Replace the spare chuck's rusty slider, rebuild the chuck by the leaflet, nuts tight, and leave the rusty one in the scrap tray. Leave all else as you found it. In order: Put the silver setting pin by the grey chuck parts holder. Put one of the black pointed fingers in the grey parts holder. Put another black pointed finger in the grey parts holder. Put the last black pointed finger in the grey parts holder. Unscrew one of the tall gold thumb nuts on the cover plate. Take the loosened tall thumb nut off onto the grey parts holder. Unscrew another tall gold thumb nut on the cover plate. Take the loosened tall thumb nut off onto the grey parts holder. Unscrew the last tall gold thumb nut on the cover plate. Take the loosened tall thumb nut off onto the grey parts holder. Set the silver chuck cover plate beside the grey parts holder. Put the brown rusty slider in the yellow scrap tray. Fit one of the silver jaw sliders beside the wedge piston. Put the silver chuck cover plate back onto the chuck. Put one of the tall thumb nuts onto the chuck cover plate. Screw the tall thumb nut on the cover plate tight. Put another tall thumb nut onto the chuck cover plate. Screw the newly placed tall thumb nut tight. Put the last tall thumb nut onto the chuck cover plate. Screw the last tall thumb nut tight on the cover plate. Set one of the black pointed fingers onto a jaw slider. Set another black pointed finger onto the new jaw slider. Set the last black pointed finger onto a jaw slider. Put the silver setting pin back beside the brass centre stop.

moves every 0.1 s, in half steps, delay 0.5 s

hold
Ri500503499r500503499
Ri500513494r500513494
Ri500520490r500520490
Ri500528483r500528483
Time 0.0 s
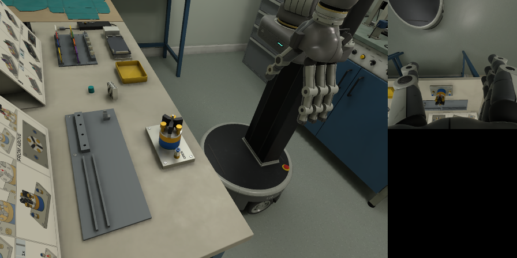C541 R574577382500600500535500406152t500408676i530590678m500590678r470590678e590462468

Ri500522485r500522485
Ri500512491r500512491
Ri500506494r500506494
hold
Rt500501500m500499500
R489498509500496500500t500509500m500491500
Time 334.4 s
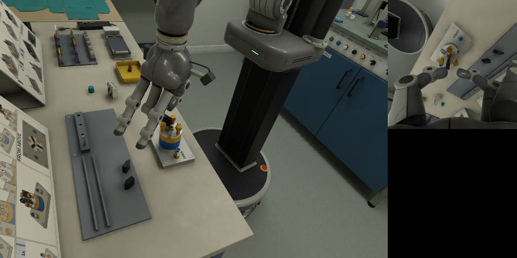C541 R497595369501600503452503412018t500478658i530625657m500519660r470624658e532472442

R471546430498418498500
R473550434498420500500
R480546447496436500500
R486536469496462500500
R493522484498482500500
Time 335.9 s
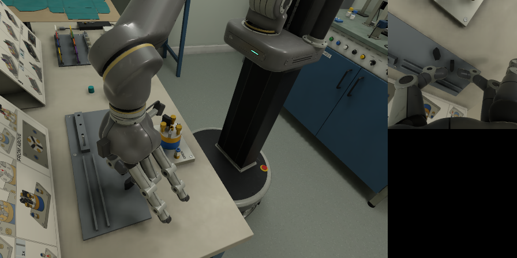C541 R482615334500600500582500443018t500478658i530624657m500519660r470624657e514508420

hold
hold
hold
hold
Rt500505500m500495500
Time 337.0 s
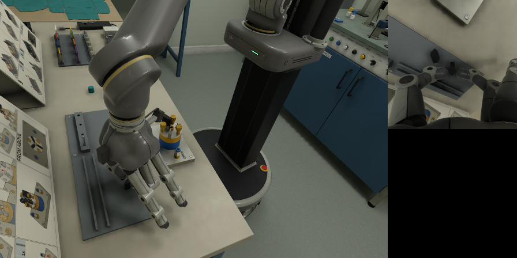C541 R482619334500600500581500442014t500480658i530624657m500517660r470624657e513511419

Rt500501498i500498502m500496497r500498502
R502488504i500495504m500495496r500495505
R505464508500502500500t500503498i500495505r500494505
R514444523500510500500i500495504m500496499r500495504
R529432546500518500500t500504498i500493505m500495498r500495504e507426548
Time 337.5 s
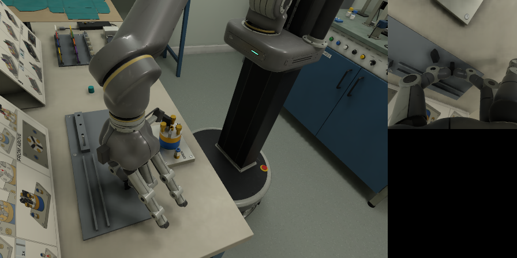C541 R482619334500600500581500442004t500485659i530624657m500512661r470624657e513511419

R541432565500524498500i500492506m500494498r500493505e513412561
R548440579502530498500t500505498i500492506m500493497r500492506e525408564
R552450582502532498500t500505497i500492505m500492496r500493505
R552460586502532498500t500506497i500492505m500491496r500493505
R552468586502532498500t500507497i500493504m500491495r500494504
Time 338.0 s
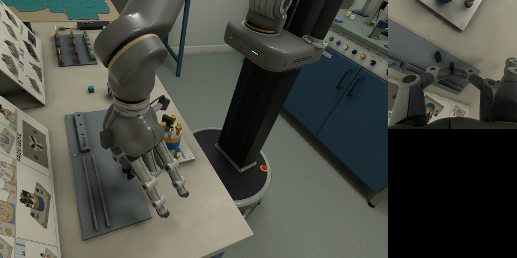C541 R484610338499600500578500437003t500484658i530619662m500511659r470618663e514504422

R552478584502532498500i500492504r500495503
R541494567502526500500
R525510542502516500500i500493503m500490495r500498501
R511522519502508498500i500494503r500497501
R502528506
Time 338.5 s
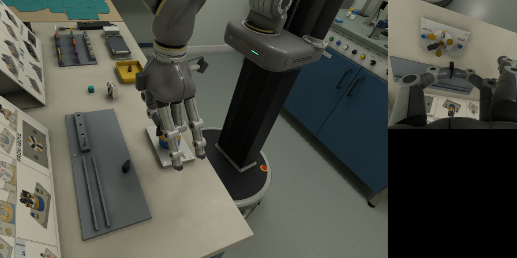C541 R498596360500600499557499418002t500484658i530606671m500510660r470608670e522479440

R502522502r500496502
Rr500495502
R500500500
hold
Rr500497501
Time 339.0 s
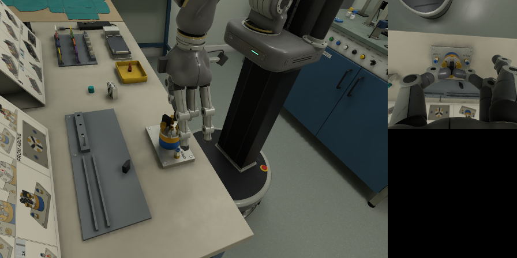C541 R506597372500600499542500409002t500485659i530596675m500510660r470602673e530469449

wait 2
R500500500502500500500
R500502498506500500500
hold
R500502498502500502500
R500504500
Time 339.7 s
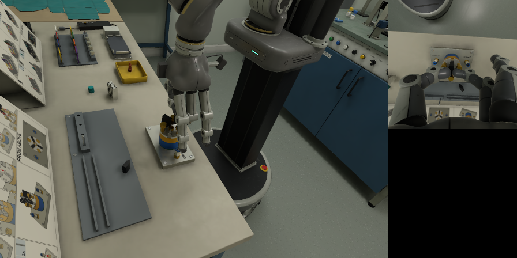C541 R506599372500600500542500409002t500485659i530595676m500510660r470595676e529471448

R500510500
R500512500
R500510502
R500506502
R500502500
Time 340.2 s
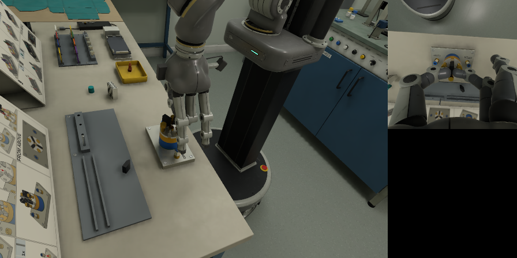C541 R506600372499600503542503409002t500485659i530595676m500510660r470595676e529472446

hold
hold
hold
Rt500503498m500495497
Rt500500499m500499500
Rt500498500m500502500
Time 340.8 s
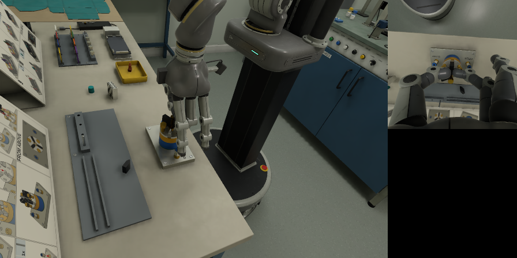C541 R506602372499600503542503409002t500485659i530595676m500510660r470595676e528472445

Rt500497500m500503500
Rt500496500m500505500
Rt500493500i500509496m500509500r500509496
Rt500495500i500518490m500507500r500519490
Rt500497500i500519489r500520489
Ri500516489r500517488
Ri500513490r500512491
Ri500510492r500509492
Rr500506495
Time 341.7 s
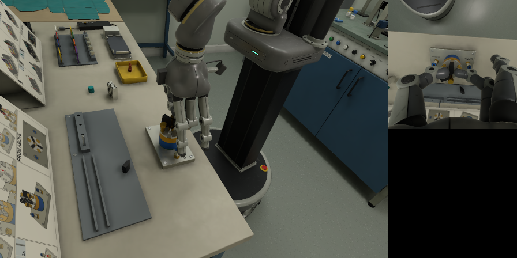C541 R506602372499600503542503409011t500481658i530596676m500515660r470596675e528473445

R498488498
R496468496500498500500i500501499r500505496
R489464491500490500500i500501499r500504496
R478478478500482498500r500502498
R465496464500474498500
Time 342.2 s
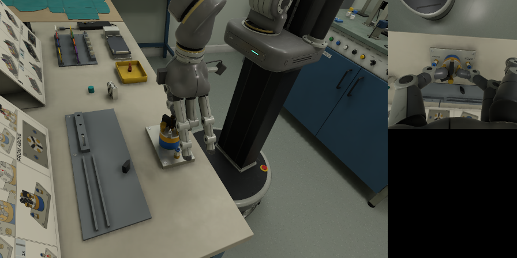C541 R506602372499600503542503409019t500478658i530621660m500520660r470623659e528472445

R457514459500466500500
R453524455498464500500
R452532453498464500500
R453538455498464500500
R453540455498464500500
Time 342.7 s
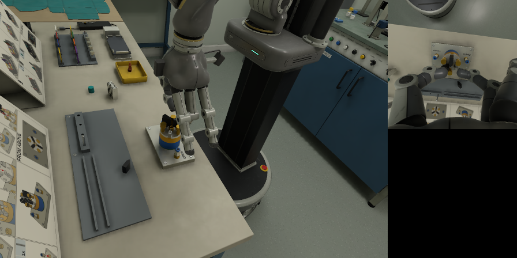C541 R503596369499600502549502413019t500478658i530624657m500520660r470625657e528472446

R455542455498464500500
R455544455496464500500
R461540463498470500500
R472530474498480500500
R485518485498488500500
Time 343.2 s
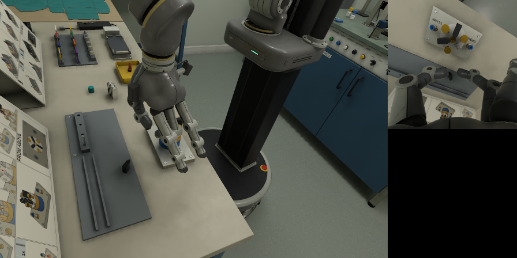C541 R490603357500600502576501435019t500478658i530624657m500520660r470625657e517485438

hold
R500500500498500502500
hold
hold
hold
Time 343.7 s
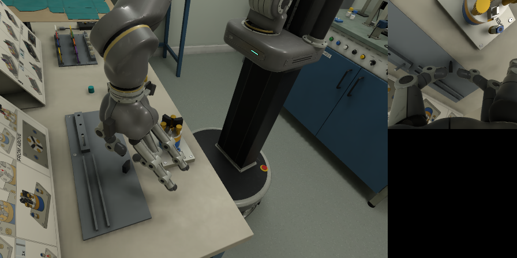C541 R479614346501600501592500460019t500478658i530624657m500520660r470625657e510502429

R500512500500498500500
R500522498500496500500
R500522498
R498514500
hold
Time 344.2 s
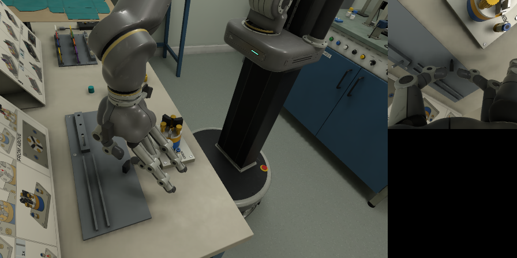C541 R479614346500600500592500462019t500478658i530624657m500520660r470625657e509502429

R500502500
hold
hold
hold
Rt500506500m500495500
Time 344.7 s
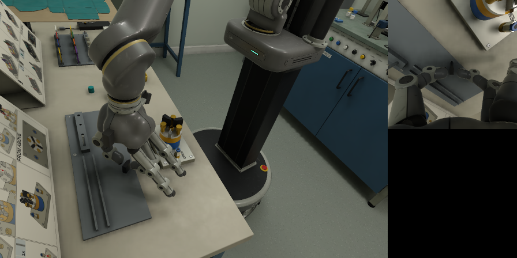C541 R478619345500600500593500463019t500478658i530625657m500520660r470625657e509505428

hold
Rm500495500
Rt500504499m500494499
Rt500503500m500495500
Rt500504500m500495500
Rt500500499m500499499
Rt500502498i500496503m500496497r500496503
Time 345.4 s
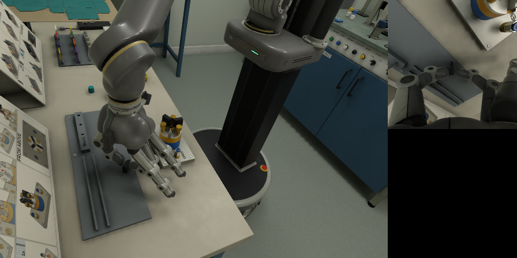C541 R478619345500600500593500463012t500481658i530625657m500517660r470625657e509505428

R500492500i500493506r500493506
R500472502t500503498i500493506m500495498r500493506
R507450508500496500500i500493505r500493506
R519434519500492500500t500503498i500492506m500495498r500493505
R536428531500490500500t500504498i500492506m500494497r500494504
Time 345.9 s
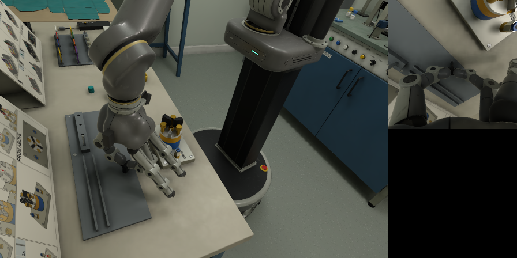C541 R478619345500600500593500463004t500484659i530625657m500512661r470625657e509505428

R551432542500484500500t500505498i500492505m500493497r500494504e518432551
R558442552502480498500t500505497i500493505m500492496r500493505
R562452558502478498500t500506497i500494504m500491496r500492505
R562466556502480498500i500493504m500490495r500493504
R558484552502482500500i500496502r500495503
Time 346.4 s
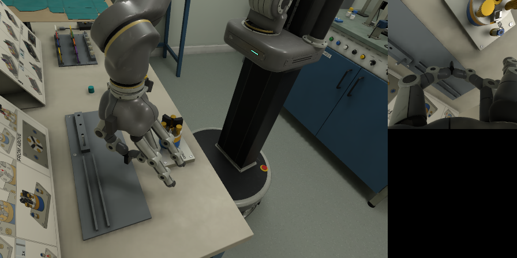C541 R480609347500600500594500466003t500485658i530614665m500511660r470615665e511498432

R541502535502486498500i500496502r500495503
R519520517t500507496i500496502r500495503
R504526504500498498500
R500524500
R500514502i500497501r500499500
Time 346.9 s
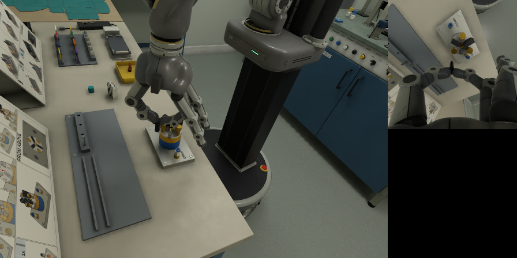C541 R496594361500600500599500483002t500485658i530604672m500510660r470604672e518479446

hold
hold
Ri500498501r500498501
hold
hold
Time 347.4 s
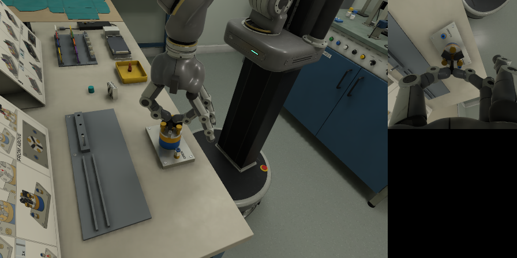C541 R502598366500600500599500490002t500485658i530598675m500510660r470599675e519477448

R502500498502498500500
R502500498502496500500
R502500500500496502500
R502500500500496502500
R502504500
R500512500
R498512500
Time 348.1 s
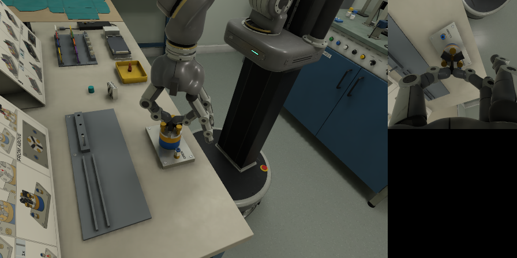C541 R502599366500600500600500491002t500485658i530595677m500510660r470596676e519478448

R498514502
hold
R498514502
hold
hold
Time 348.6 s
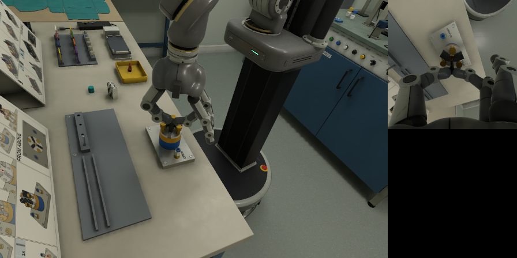C541 R503600366500600501600500493002t500485658i530594677m500511660r470596676e519478447

hold
R498504502
R498498502
R500494502
R500490502
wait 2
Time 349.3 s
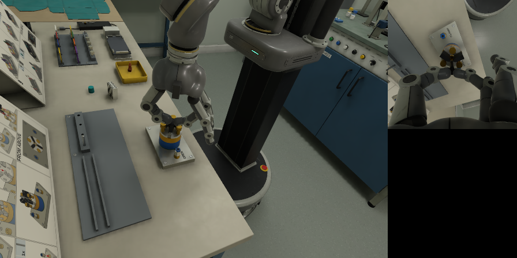C541 R503600366499600501600501493003t500485657i530594677m500511659r470596676e518478447

hold
hold
hold
R500502500500502498500
R500504498
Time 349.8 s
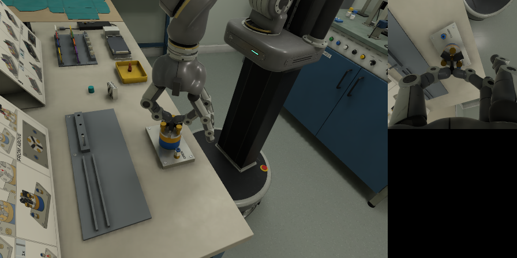C541 R502599366500600501600500493002t500485658i530594677m500511660r470596676e519477448

R498508500
R500510500
R500512500
R500510500
R500506500
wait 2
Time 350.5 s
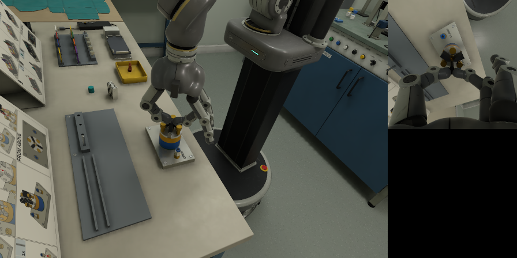C541 R502600366501600501600500492002t500485658i530594677m500511660r470596676e518478447

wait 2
Rt500503498m500495497
Rt500500499m500499500
Rt500498500m500502500
Rt500497500m500503500
Rt500496500m500505500
Ri500513493m500506500r500512493
Ri500517491r500517490
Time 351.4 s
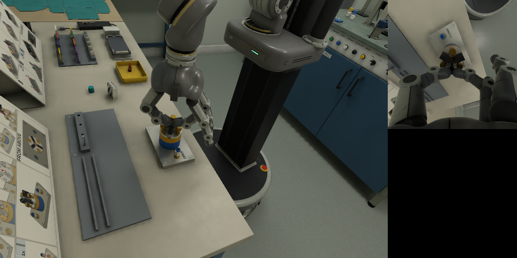C541 R502602366500600501600500492002t500485658i530594677m500511660r470596676e518479447

Ri500517490r500518489
Ri500516489m500501500r500516489
Ri500514489r500513490
hold
Ri500506495r500505496
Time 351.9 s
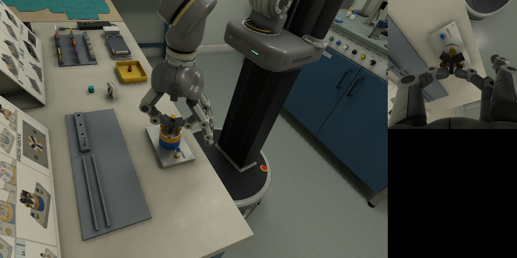C541 R502602366500600501600500492010t500481658i530597676m500515660r470598675e518479447

R498492500r500503498
R494480500
R476472498500498500500i500501499
R447476494r500501499
R421486488500498500500
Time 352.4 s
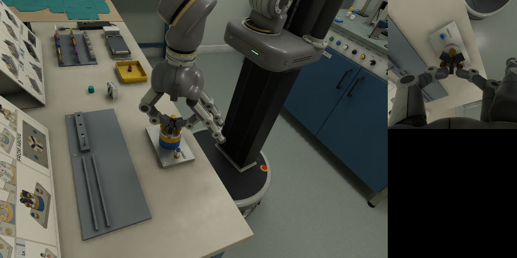C541 R502602366500600501600500492014t500480658i530621660m500517660r470622659e518479447

R403494487500496500500
R397502488500496500500
R397508486500496500500
R399514485
R401522485498496502500
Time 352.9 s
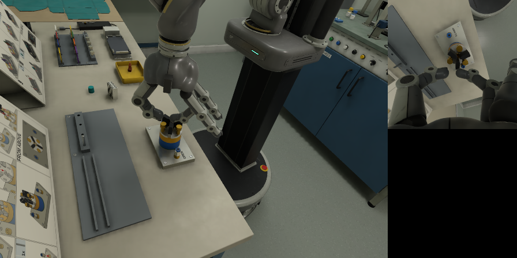C541 R496597365500600501600500493014t500480658i530624657m500517660r470623658e517479448

R407532487
R421544490498498502500
R445546492
R474536496
R494518498
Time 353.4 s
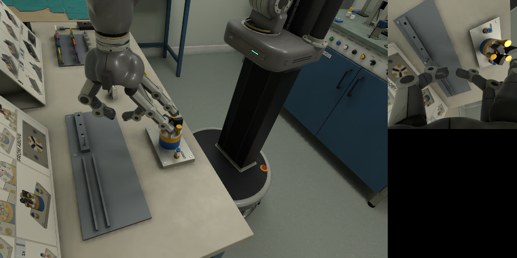C541 R468598362501600501600499497014t500480658i530625657m500517660r470623658e507492444

R500506500
hold
hold
R500500500
hold
